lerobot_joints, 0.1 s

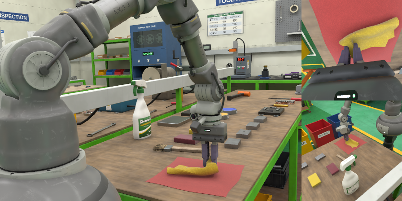R joints 18 53 2 99 -3 28 -21, 514 -146 887, 0 0 -100, -12 99 0, 14. Torso joints 216. Camera -303 -473 1213, 83 54 -14, 54 -84 -5
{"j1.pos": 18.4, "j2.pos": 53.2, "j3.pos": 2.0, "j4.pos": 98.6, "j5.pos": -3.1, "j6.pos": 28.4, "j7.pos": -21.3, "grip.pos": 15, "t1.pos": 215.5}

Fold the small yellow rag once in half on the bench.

{"j1.pos": 18.4, "j2.pos": 53.3, "j3.pos": 2.1, "j4.pos": 98.8, "j5.pos": -3.1, "j6.pos": 28.0, "j7.pos": -21.5, "grip.pos": 8, "t1.pos": 215.6}
